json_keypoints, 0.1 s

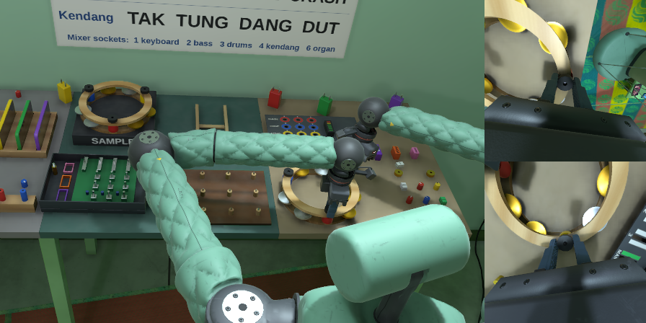R 776 -32 50, -14 16 -98, 72 69 1, 30. L 603 20 47, 0 0 -100, -100 -4 0, 28. Base. Camera -487 271 1166, 74 1 -67, 10 -99 10
{"right": {"points": [792.5, -50.4, 166.8, 757.6, -48.8, 49.4, 793.4, -14.5, 49.7]}, "left": {"points": [602.9, 20.4, 167.5, 579.3, 19.4, 47.4, 627.6, 21.1, 47.6]}, "base": [0.0, 0.0, 0.000]}

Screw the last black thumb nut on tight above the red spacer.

{"right": {"points": [792.4, -50.3, 167.8, 758.4, -48.1, 50.3, 792.3, -15.3, 50.6]}, "left": {"points": [604.3, 20.7, 166.9, 583.7, 30.0, 46.8, 625.5, 10.9, 47.0]}}
